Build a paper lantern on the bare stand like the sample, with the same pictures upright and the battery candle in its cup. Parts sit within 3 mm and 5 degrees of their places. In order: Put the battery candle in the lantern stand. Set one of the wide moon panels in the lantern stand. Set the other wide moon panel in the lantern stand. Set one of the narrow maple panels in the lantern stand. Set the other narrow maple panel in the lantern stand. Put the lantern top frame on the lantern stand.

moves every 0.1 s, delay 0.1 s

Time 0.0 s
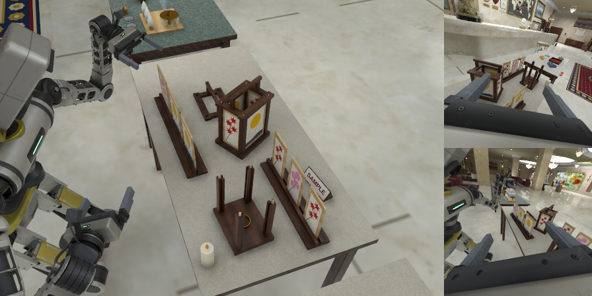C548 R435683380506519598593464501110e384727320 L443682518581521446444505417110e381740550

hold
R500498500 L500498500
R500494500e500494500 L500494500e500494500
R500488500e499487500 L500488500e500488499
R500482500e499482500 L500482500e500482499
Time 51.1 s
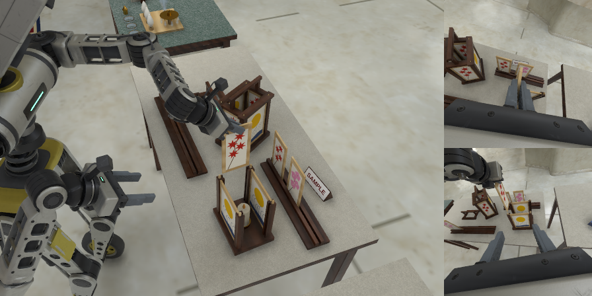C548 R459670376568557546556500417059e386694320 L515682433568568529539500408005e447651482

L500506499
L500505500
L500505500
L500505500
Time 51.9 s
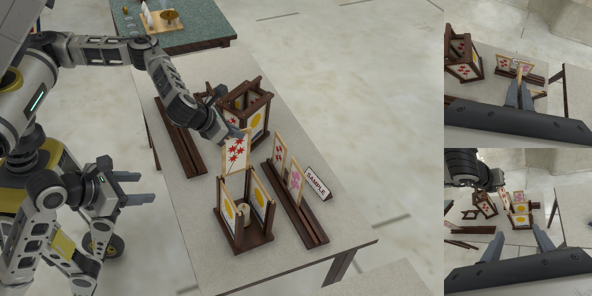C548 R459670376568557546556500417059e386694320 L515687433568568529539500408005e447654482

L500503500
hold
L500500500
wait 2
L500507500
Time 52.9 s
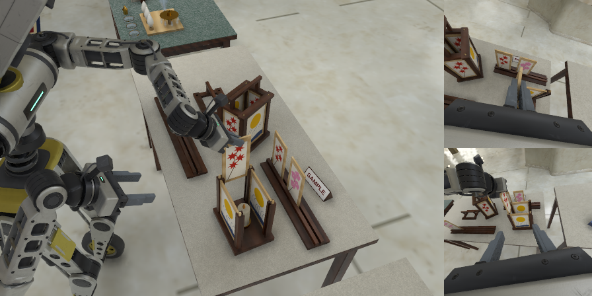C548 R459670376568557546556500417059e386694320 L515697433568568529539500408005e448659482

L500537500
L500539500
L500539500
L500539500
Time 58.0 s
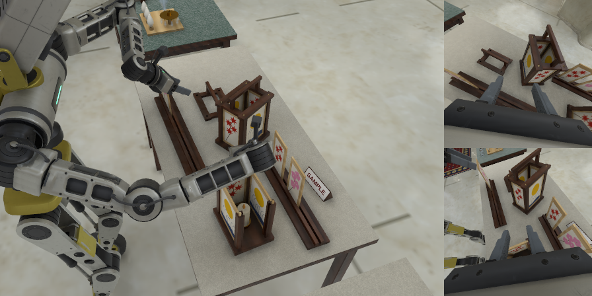C548 R520706444484568572597497524035e462682380 L469706514558568545562499422060e415659557

B515501540
B509500524
R500500498 L500500499 B506500508
R500500498 L501500499 B513500501
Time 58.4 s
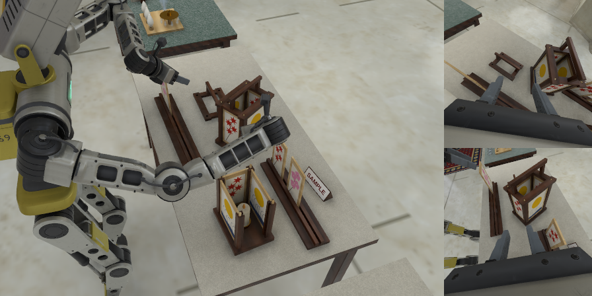C548 R524706457479568570595497532035e471682389 L467706523554568550568499427060e410659561

B528500502
B543500505
L503502501 B551500506
B550500505
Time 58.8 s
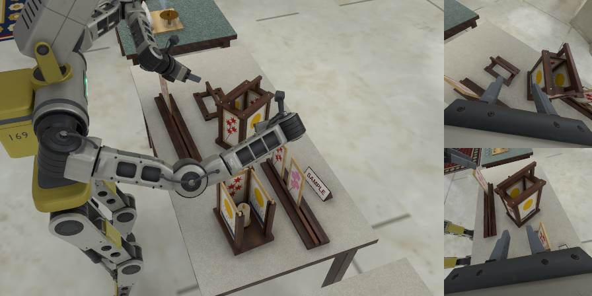C548 R540706463478568570594497533035e488682394 L482706527553568550569499428060e425659565

B542500504
B529500503
B512500502
hold
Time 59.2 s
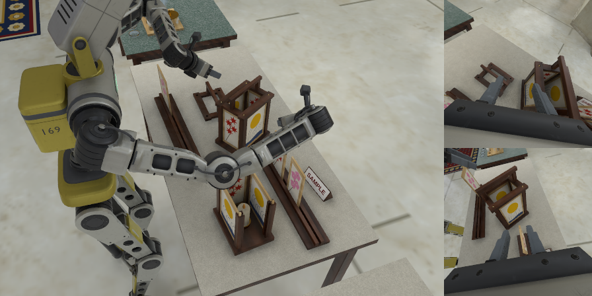C548 R553706468477568570594497534035e501682399 L495707532552568551570500428060e437659569

hold
hold
hold
hold
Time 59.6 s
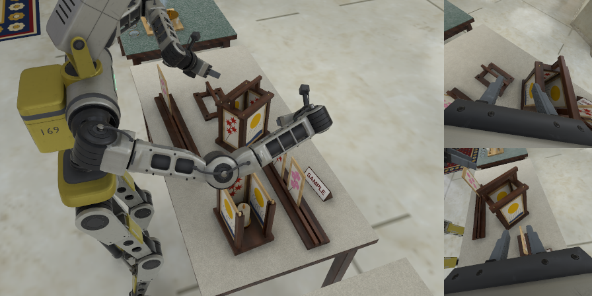C548 R552706467477568570594497534035e500682398 L493706531553568551570500428060e436659569

hold
R500514500
R501529500
R500539502
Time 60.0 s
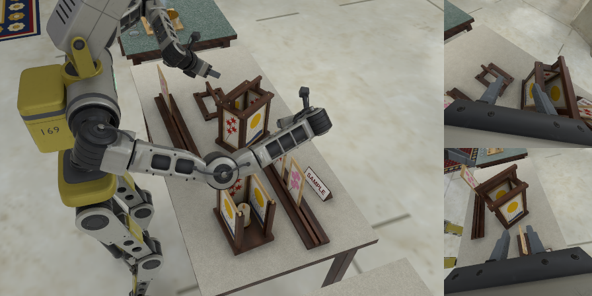C548 R552712467477568570594497534035e500684399 L493706531553568551570499428060e436659569

R499540505
R497538508
R497532510
R497524509
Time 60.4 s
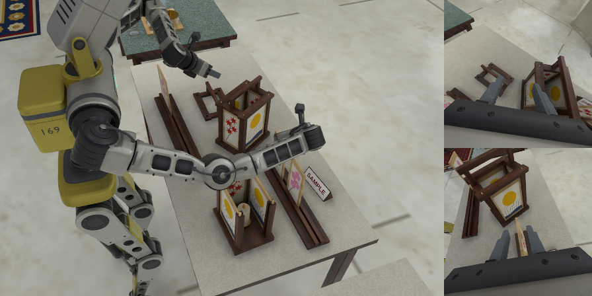C548 R551728470477568570594497534035e498689403 L493706531553568551570499428060e436659569

R498517507
R499509504
hold
hold
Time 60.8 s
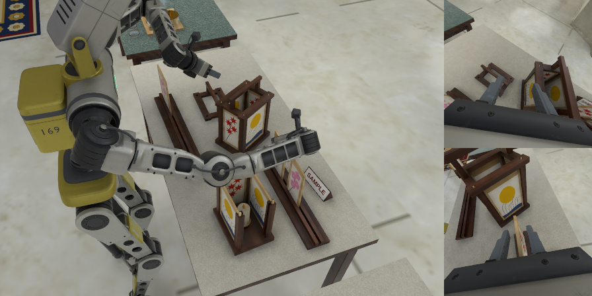C548 R550733473477568570594497534035e497689405 L493706531553568551570499428060e436659569

R501500499500500499483
hold
hold
hold
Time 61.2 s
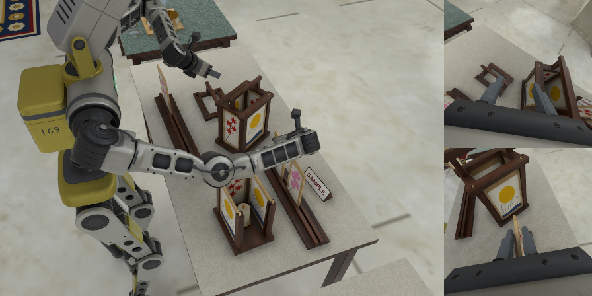C548 R551733472478568570594496534018e497689404 L493706531553568551570499428060e436659569

R499500500500500501482
hold
R500500500500500500500
hold
R500500500
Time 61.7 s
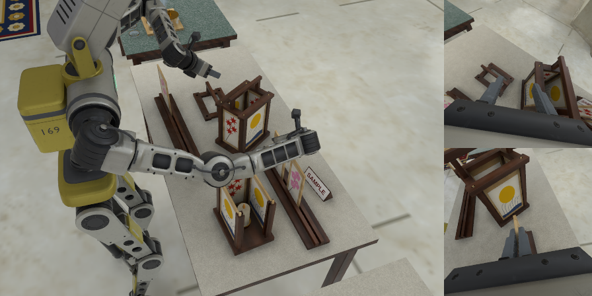C548 R550733472478568570594496534005e497689405 L493706531553568551570499428060e436659569

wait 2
R500487500
R499474500
R499467500
R498464499
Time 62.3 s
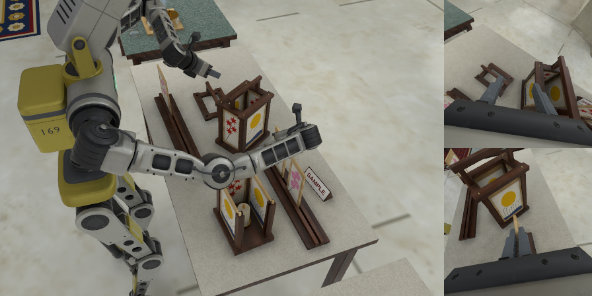C548 R550724472478568570594496534005e498688402 L493706531553568551570499428060e436659569

R498459496500502500500
R497457492500505500500e501499484
R496457487500508501500
R495460482500511501500
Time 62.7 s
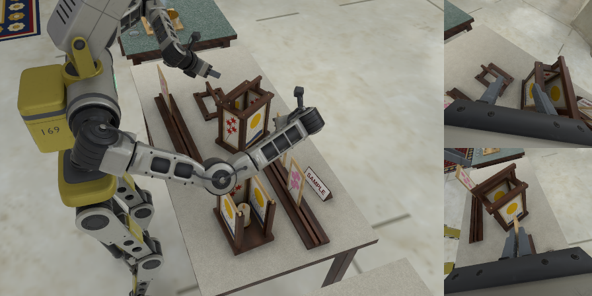C548 R549705469483568571596497527005e499687395 L493706531553568551570499428060e436659569

R494468478501514501500
R492477474501517501500
R491482472500518501500
R491482471500518500500
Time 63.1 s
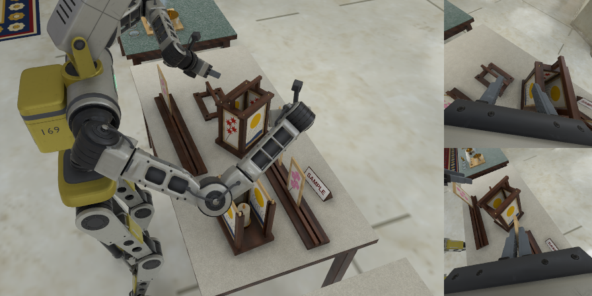C548 R546694458500568573600497502005e495691379 L493706531553568551570499428060e436659569

R492482471500518500500
R492483471500518501500e487504473
R492483471501518501500
R492483470500518501500
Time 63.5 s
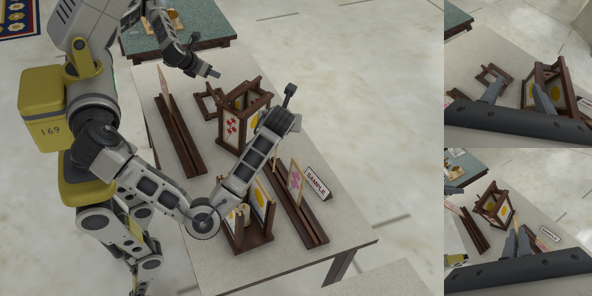C548 R542686445520568571597498475005e489692366 L493706532553568551570499428060e436659569

R492482470500518501500
R491482470500518501500
R491483469500518500500
R492483469500518500500
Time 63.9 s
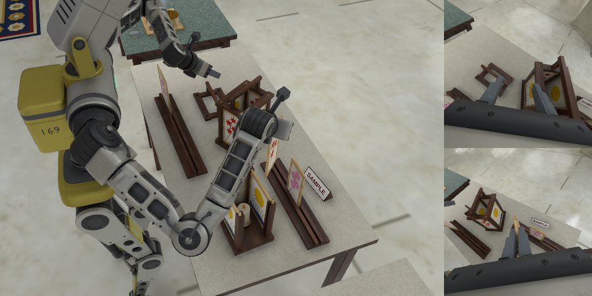C548 R539678431538568563586498449005e484689355 L493706532553568551570499428060e436659569

R491483469500518501500
R491483469500518501500
R491483469500518500500e490490484
R491483469500518500500
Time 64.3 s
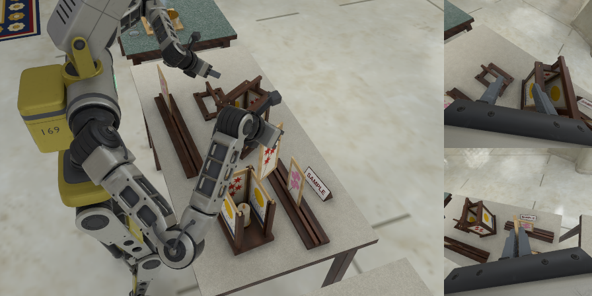C548 R535671418554568550569499428005e479685347 L493706531553568551570499428060e436659569

R491487469500518501500
R491492469500518501500
R492503474500515500500
R494513479500512500500
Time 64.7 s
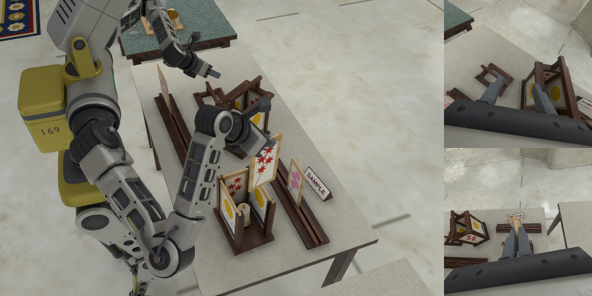C548 R531668405564568535548499412005e472681339 L493706531553568551570499428060e436659569

R496521486500508500500
R497525490500505500500
R498525494500503500500
R499522497500502501500
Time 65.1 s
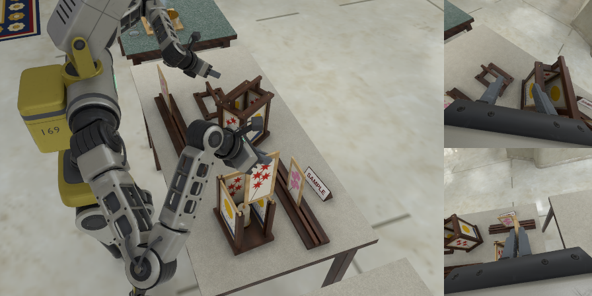C548 R530678400567568529540500408005e463686336 L493706531553568551570499428060e436659569

R500513499
R500504500
hold
hold
R500501500
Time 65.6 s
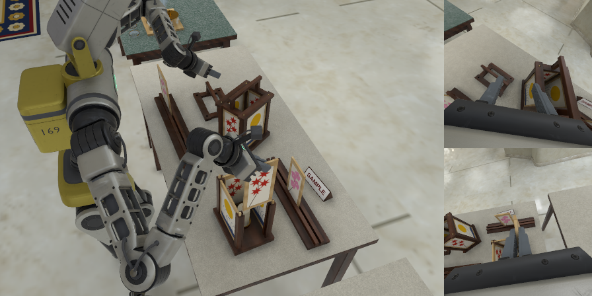C548 R530681400567568529539500408005e462688336 L493706531553568551570499428060e436659569

R500504500
R499505501
R499506501
R500506500
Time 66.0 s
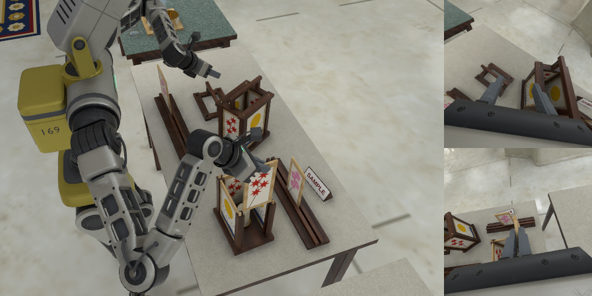C548 R529683400567568529539500408005e461689336 L493706531553568551570499428060e436659569

R500505500
R500505500
R500505500
R500505500
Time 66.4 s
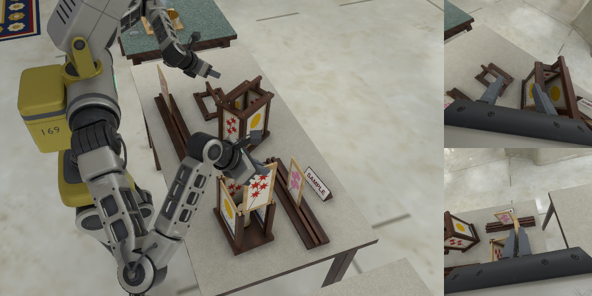C548 R529685400567568529539500408005e460691336 L493706531553568551570499428060e436659569

R500505500
R500505500
R500504500
hold
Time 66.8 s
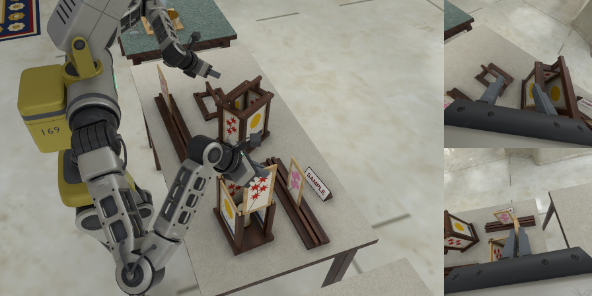C548 R529688400567568529539500408005e458692336 L493706531553568551570499428060e436659569

hold
R500509500
R500519500e488516504
R500526500
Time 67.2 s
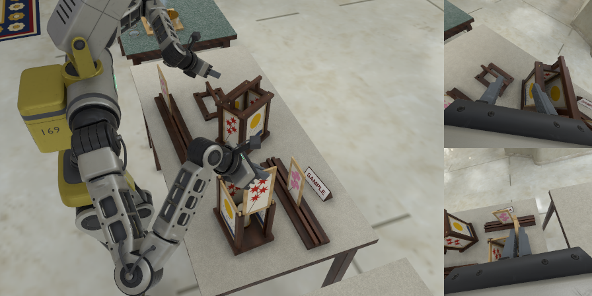C548 R530692400567568529539500408005e456695337 L493706531553568551570499428060e436659569

R500531500
R499535500
R499538500
R500539500
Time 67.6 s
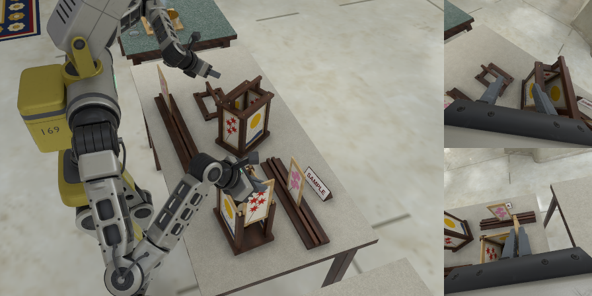C548 R529706400567568529539500408005e447703339 L493706531553568551570499428060e436659569

R500540500
R500539500
R499537500
R500529500
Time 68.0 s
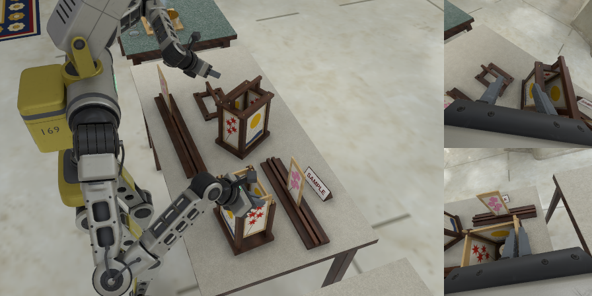C548 R530723400567568529539500408005e438708342 L493706531553568551570499428060e436659569

R500520500
R500514500
R499511500
hold
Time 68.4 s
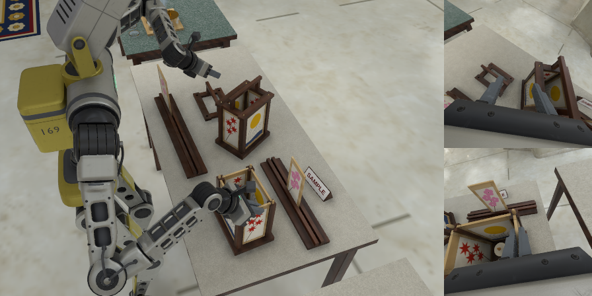C548 R529730400567568529539500408005e435710344 L493706531553568551570499428060e436659569

R500501500
hold
hold
R500501500500500500519
hold
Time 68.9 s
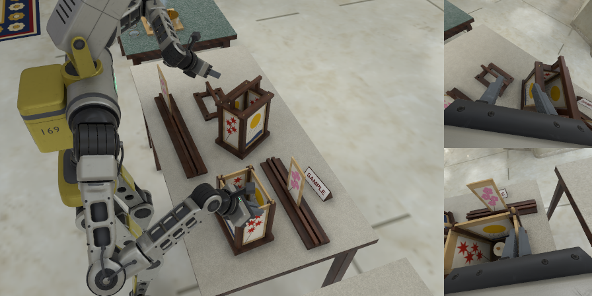C548 R529731400567568529539500408019e435710344 L493706531553568551570499428060e436659569

hold
hold
R498493499 L500502502500503500500
R493481497 L501506505500507500500
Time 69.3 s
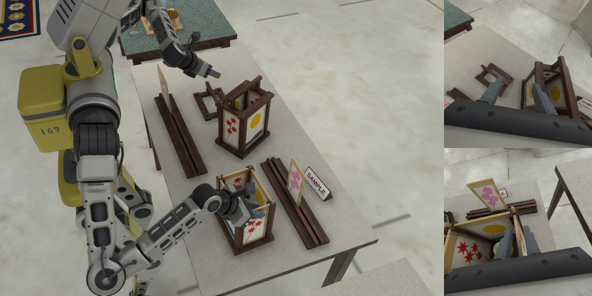C548 R529730400567568529539500408024e435710344 L494707532554568550569499427060e435659569

R487470494 L501510508500512500497
R483461490500499499503 L502512510500516500500
R481460483501496499508 L502514512500518500500
R481465473501493498500 L502515512500519500500
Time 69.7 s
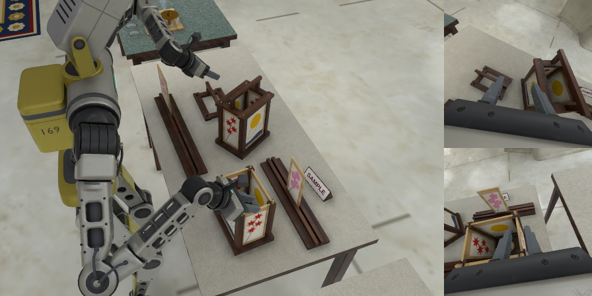C548 R522715395567567531542500409032e431704338 L494712536563568538551500414057e421660575

R481470466502490497508e466491495 L501515511500519500500
R480472462502489497500 L501514512500519500500
R481473460502489497508 L501515512500519500497
R481473460502489497500 L501515512500519500500
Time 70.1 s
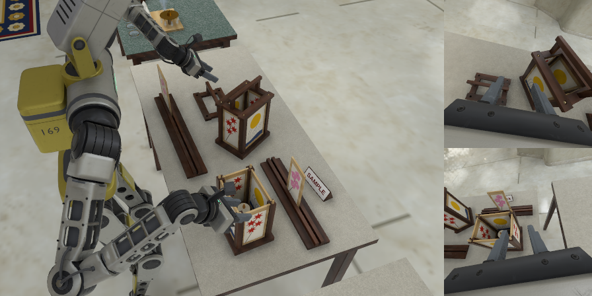C548 R514702379564563543555500416048e418701337 L495718541571568518525500403055e405661578

R481474460502488497508 L501515511500519501500
R480474461503488496500 L501515511499519501500
R482476465503490497504 L501515511499519500500
R486481472502492498500 L500514511500519500500
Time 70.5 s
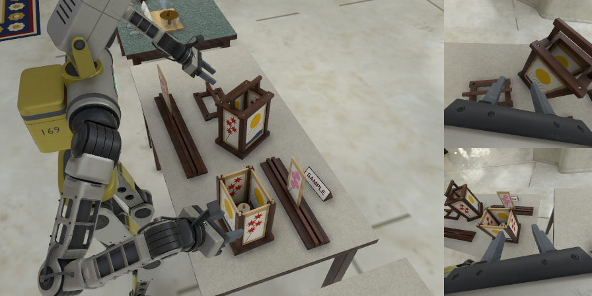C548 R505691363559559555568500427060e414701337 L495725546573569497497500400054e395661578

R492488482501495498500 L500513510500518500497
R497495492 L500511509500515500497
L500510508500513500500
L500510508501513500500
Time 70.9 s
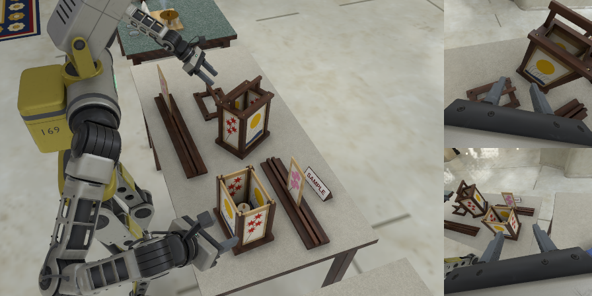C548 R503688358558557558571500430060e415700337 L495730550570569481474499403051e394660578

L500509508501512500500
L499509507500512500500
L499510507500513500500
L499512509500515500500
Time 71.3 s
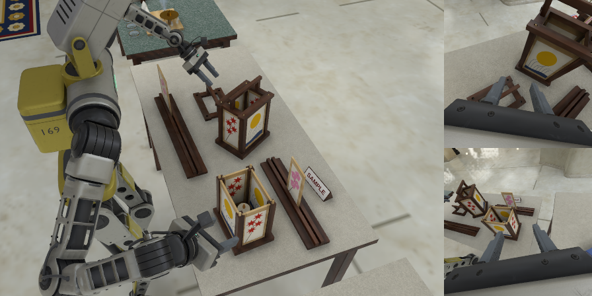C548 R503688358558557558571500430060e415700337 L495734554565569469457500410051e396661578

L499513510500517500500
L498513511500519500500
L498514511500519500497
L498515512500519500500
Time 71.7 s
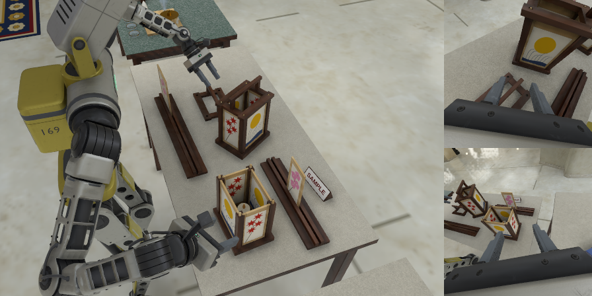C548 R503688358558557558571500430060e415700337 L494740559554569453435499424048e403665578

L498515512501519500500
L498514512501519500500
L498515513500519500500
L498515514500519500500
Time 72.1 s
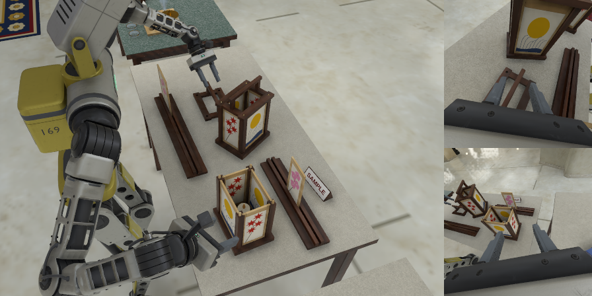C548 R503688358558557558571500430060e415700337 L493747564539569439416500446048e414671575

L497515513501517500497
L498512510501514500500
L498508508500510500500
L499504504500505500500
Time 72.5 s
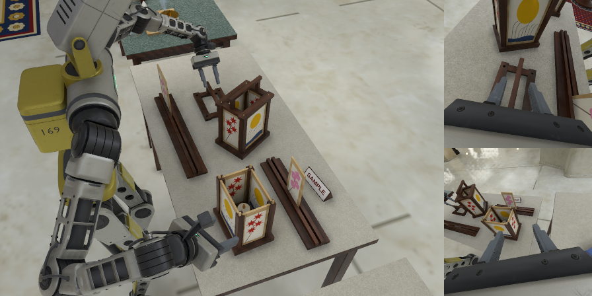C548 R503688358558557558571500430060e415700337 L492751569526569433407500464045e425677571

hold
hold
L501509497
L502517494
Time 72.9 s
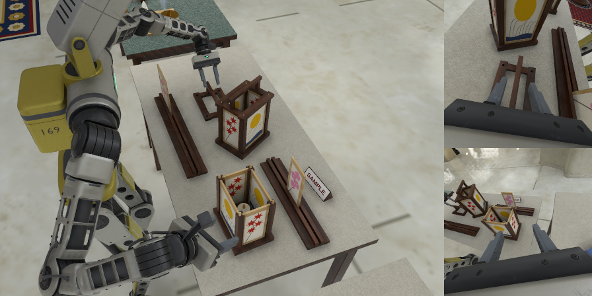C548 R503688358558557558571500430060e415700337 L492753569524569432406500467045e428680569

L503522491
L504522491
L503519492
L502513495
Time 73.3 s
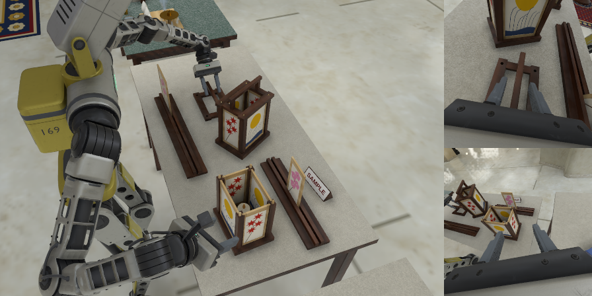C548 R503688358558557558571500430060e415700337 L494762565524569432406500466045e432686565

L501507498
hold
hold
L500499500500500500481
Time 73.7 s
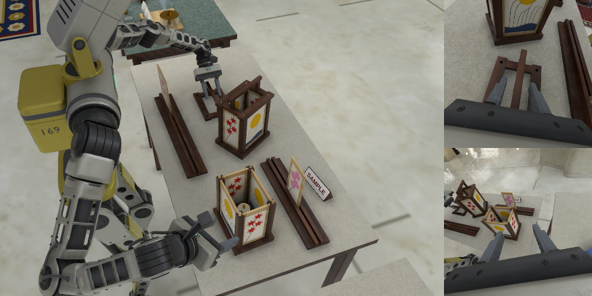C548 R503688358558557558571500430060e415700337 L494764564524569432406500466045e433687564

hold
hold
hold
L500500500500500500474
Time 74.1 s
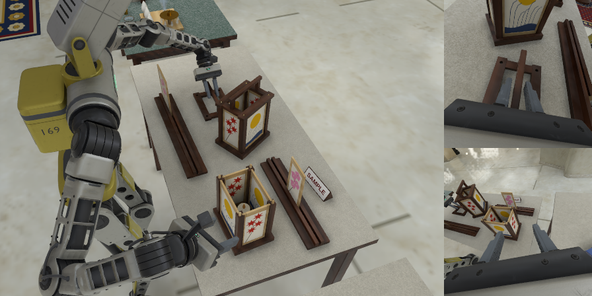C548 R503688358558557558571500430060e415700337 L494764564524569432406500466026e433687564

hold
hold
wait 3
L500488500
L500474500
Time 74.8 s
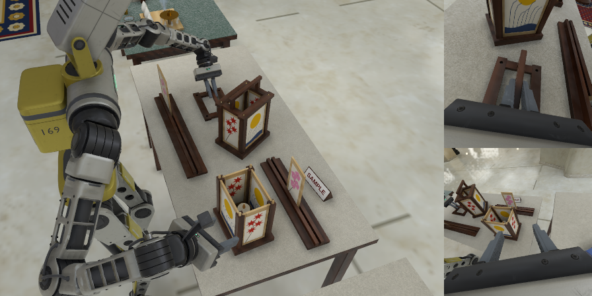C548 R503688358558557558571500430060e415700337 L494762564524569432406500466014e432685565

L500465501
L500461499
L501455497
L501450494
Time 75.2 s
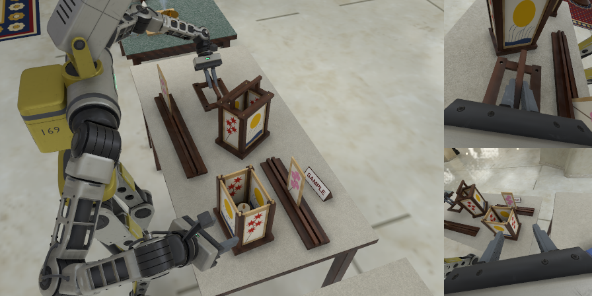C548 R503688358558557558571500430060e415700337 L494748564524570433406500466014e425677571

L501447492
L501446492
L501446492
L502446490e488479504
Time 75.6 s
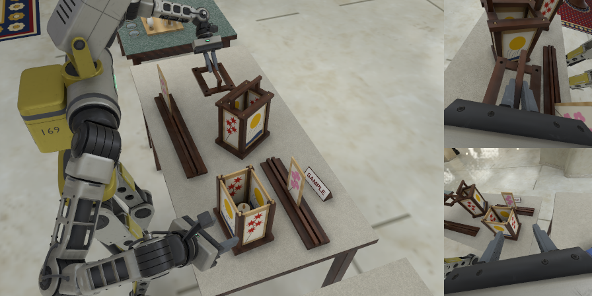C548 R503688358558557558571500430060e415700337 L495722561524570433406500466014e415664576

L503447486e491481503
L503450481e493485503
L504454473e495486500
L506458466500500500500
